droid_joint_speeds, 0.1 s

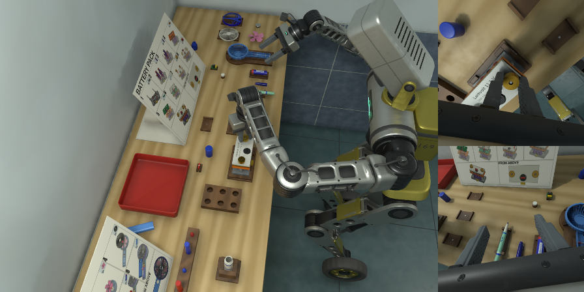R joints 10 56 13 129 -114 74 9, 458 -300 171, 76 31 -57, 38 -93 0, 72. L joints 89 19 -81 82 -92 98 2, 486 55 104, 0 0 -100, -87 -50 0, 24. Torso joints 330. Base. Camera 428 860 1224, 10 -55 -83, -99 -17 -1

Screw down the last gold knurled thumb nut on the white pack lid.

[0.00, 0.00, 0.00, 0.00, 0.00, 0.00, 0.00, 0.35, 0.01, 0.01, -0.02, 0.01, 0.01, -0.02, -1.98, 0.87, 0.000, 0.000, 0.000, 0.00]
